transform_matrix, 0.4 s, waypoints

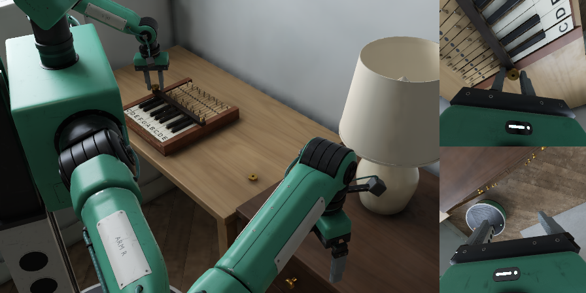R 416 -479 1058, 0 0 -100, 0 -100 0, 110. L 338 553 855, 0 0 -100, -92 38 -1, 33. Base. Camera 61 -1060 1824, 23 76 -61, 94 -33 -5
right matrix: 1.000 0.001 -0.003 0.416 0.001 -1.000 0.000 -0.479 -0.003 0.000 -1.000 1.058; gripper: 0.110
left matrix: -0.381 -0.924 0.005 0.338 -0.924 0.381 -0.003 0.553 0.001 -0.006 -1.000 0.855; gripper: 0.033
base: 0.000 0.000 0.000

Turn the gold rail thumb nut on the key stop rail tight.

right matrix: 1.000 0.001 -0.003 0.416 0.001 -1.000 0.001 -0.479 -0.003 -0.001 -1.000 1.058
left matrix: 0.476 -0.879 0.005 0.337 -0.879 -0.476 -0.006 0.553 0.008 -0.002 -1.000 0.856
base: 0.000 -0.001 0.000
